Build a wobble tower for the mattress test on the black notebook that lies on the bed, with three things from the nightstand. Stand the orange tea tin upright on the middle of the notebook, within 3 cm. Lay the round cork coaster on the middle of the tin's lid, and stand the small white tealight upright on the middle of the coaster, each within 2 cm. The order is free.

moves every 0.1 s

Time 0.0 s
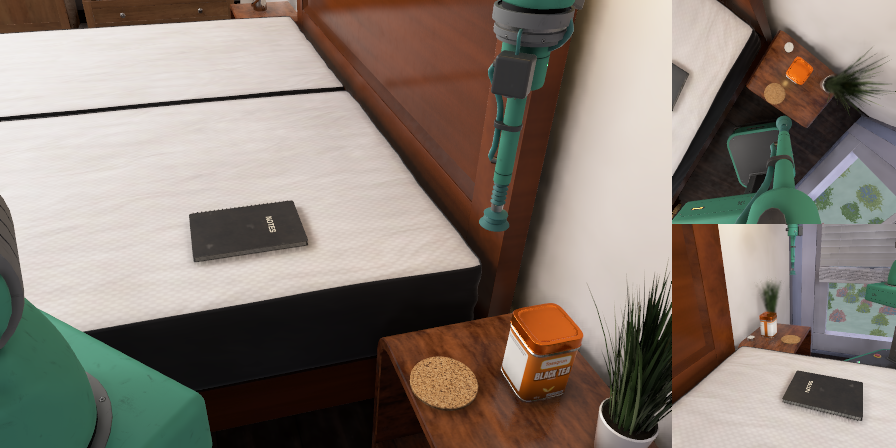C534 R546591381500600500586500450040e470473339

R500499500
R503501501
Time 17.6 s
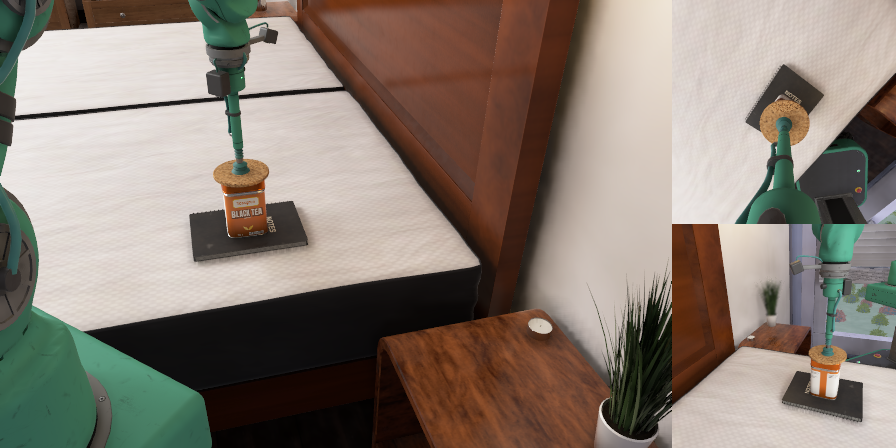C534 R459628477500600500586500449040e446502395

R501499498
R502494498
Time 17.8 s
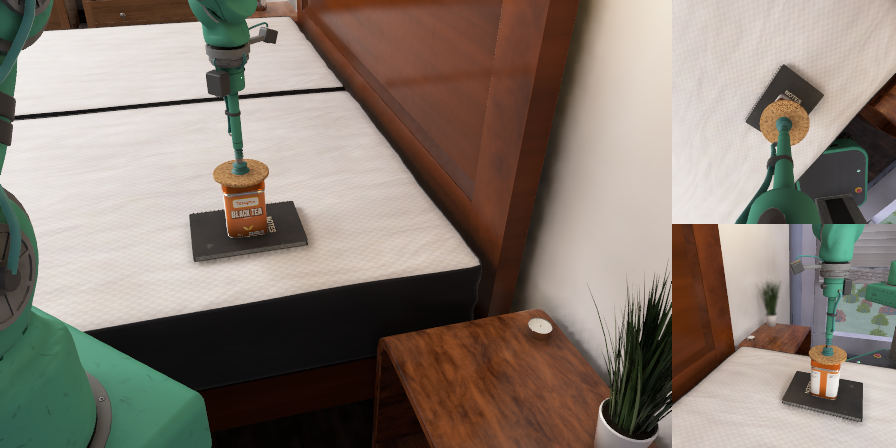C534 R459627477500600500586500449040e446502394

R505488497
R516482492
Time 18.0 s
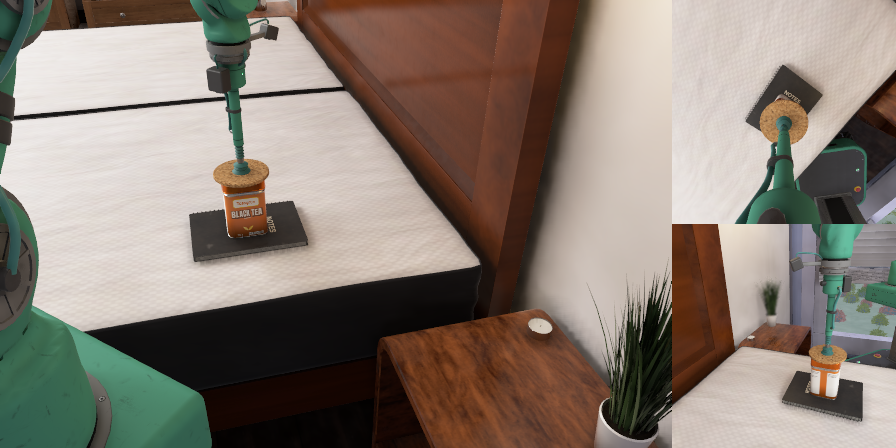C534 R460625476500600500586500449040e446501394

R529481487
R539489482
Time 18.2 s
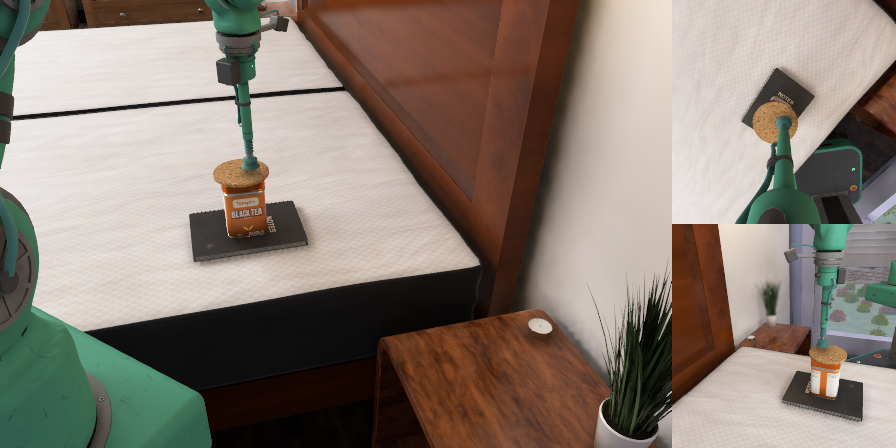C534 R466621474500600500586500449040e449498391

R545498479
R547505478
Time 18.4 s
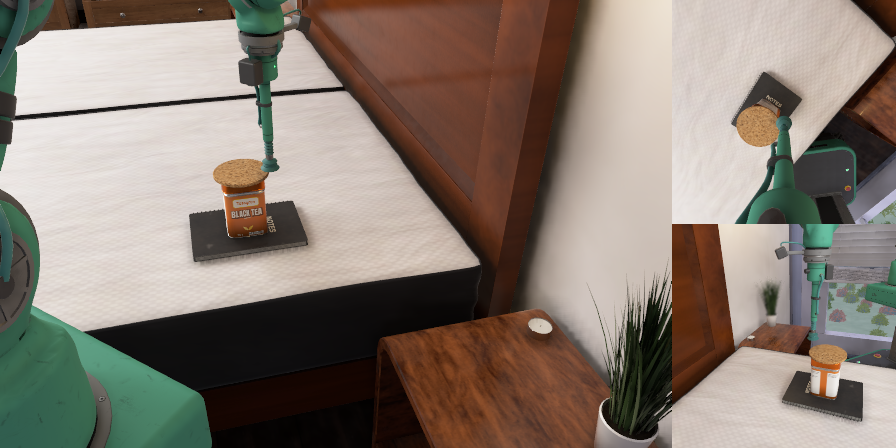C534 R476621469500600500586500449040e453496388

R547507479
R547509478
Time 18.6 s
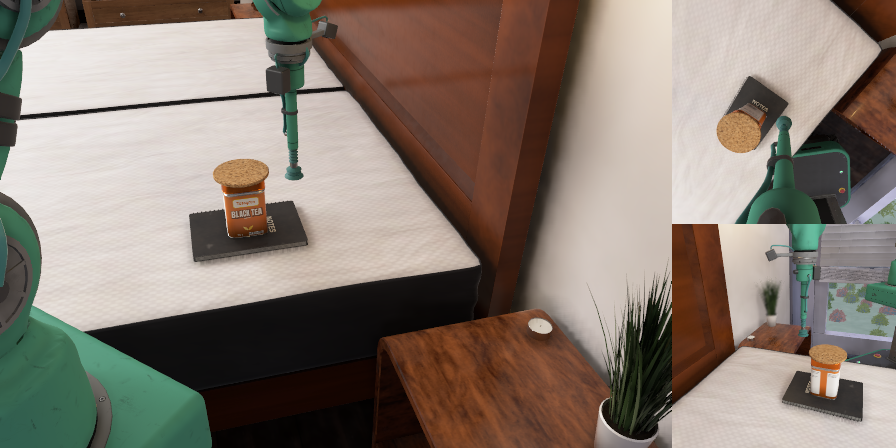C534 R486623464500600500586500449040e458497387

R547510478
R546510478
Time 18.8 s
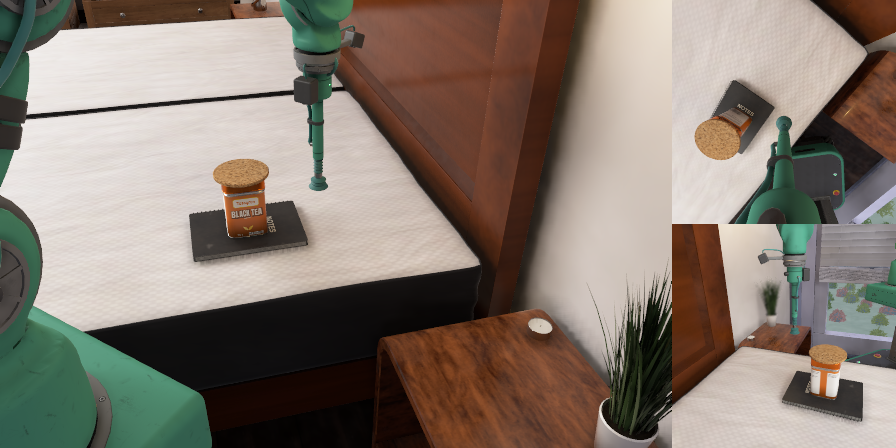C534 R497625460499600500586501449040e464497385

R546509479
R546509479
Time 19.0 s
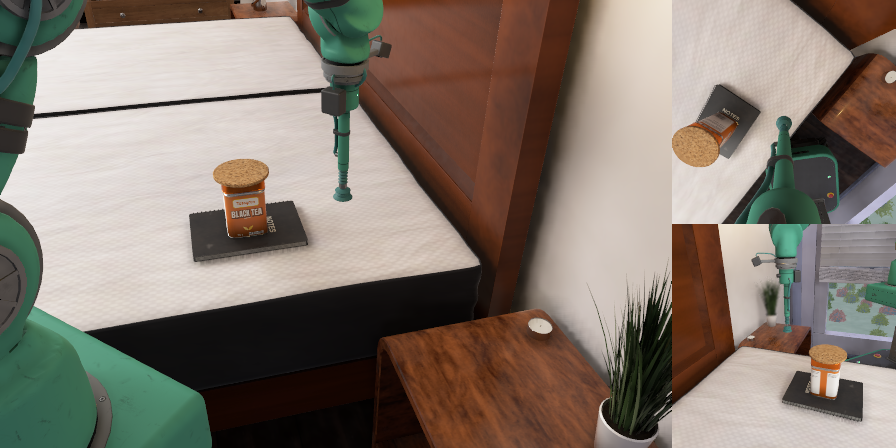C534 R507627455499600500586501449040e469499384

R546510478
R547509479
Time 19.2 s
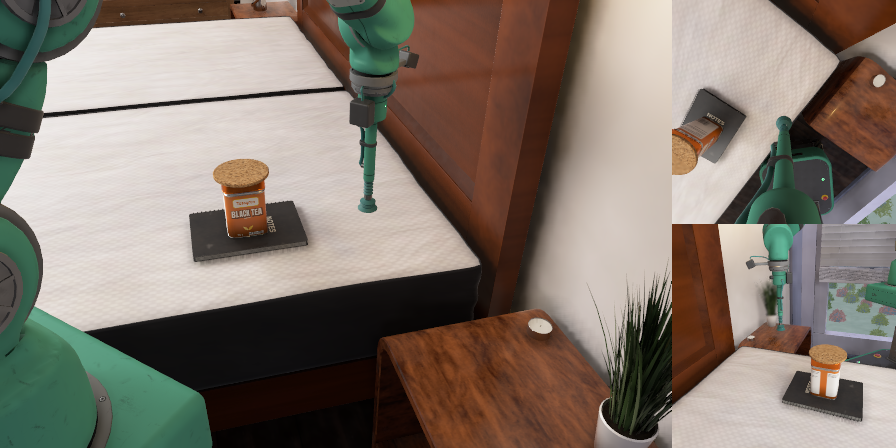C534 R518630450499600500586501449040e474501382

R547509479
R546509479
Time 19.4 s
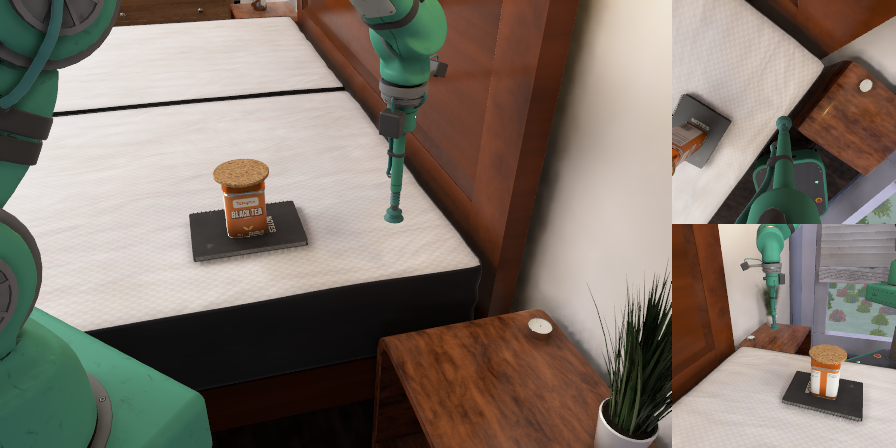C534 R528632446499600500586501449040e480503381

R546509479
R546509479
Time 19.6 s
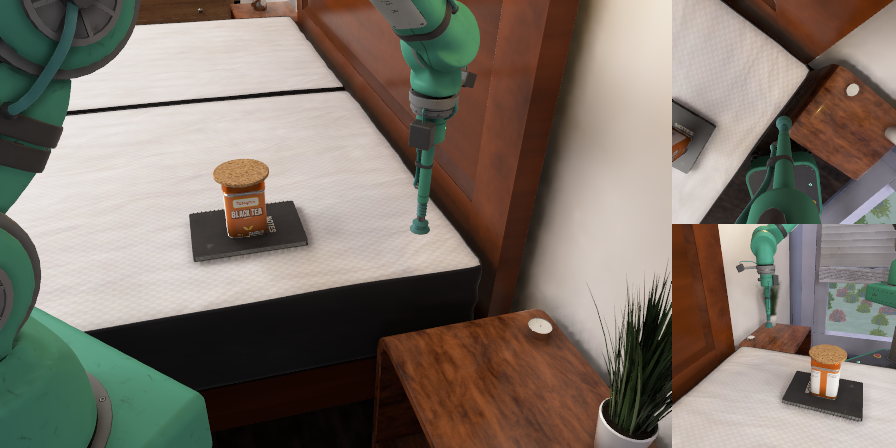C534 R539635441499600500586501449040e486506379

R546509479
R546510478
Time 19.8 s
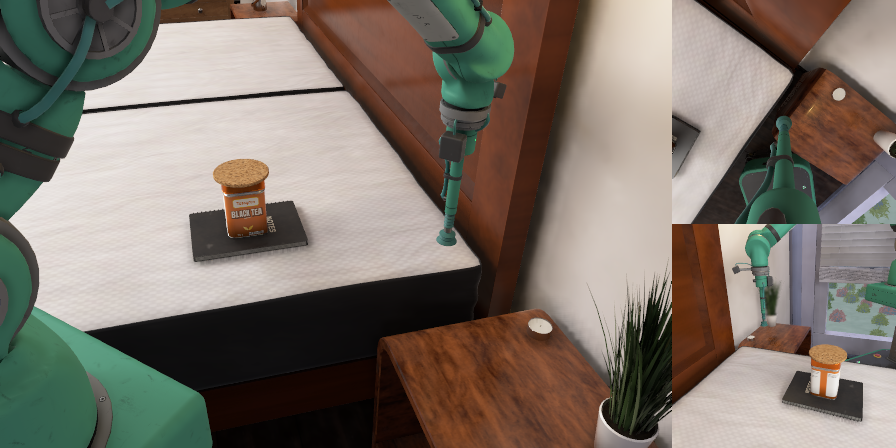C534 R549637436499600500586501449040e492510378

R546510479
R546510479
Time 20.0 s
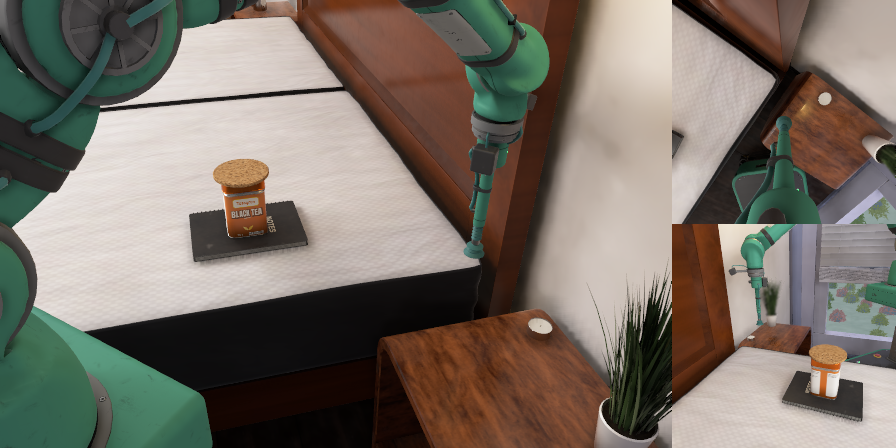C534 R559639432499600500586501449040e498515376

R546512479
R544517480
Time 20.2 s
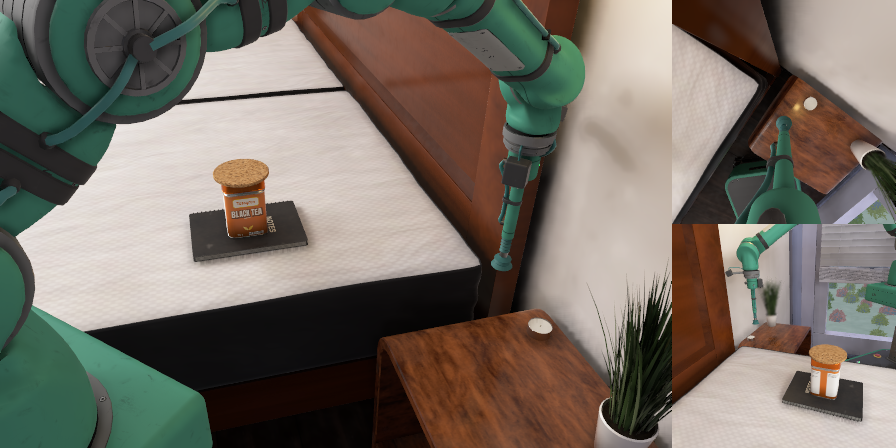C534 R570642427499600500586501449040e503521374

R540521482
R531525486
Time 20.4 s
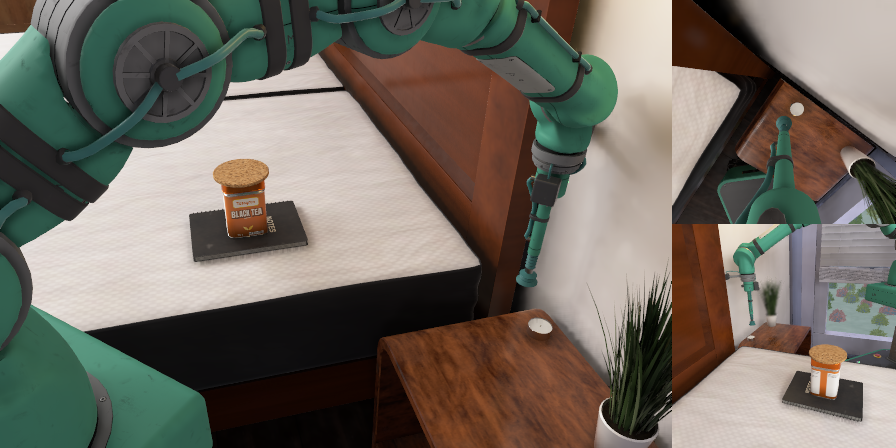C534 R579647423499600500586501449040e509528373

R521526490
R511521494
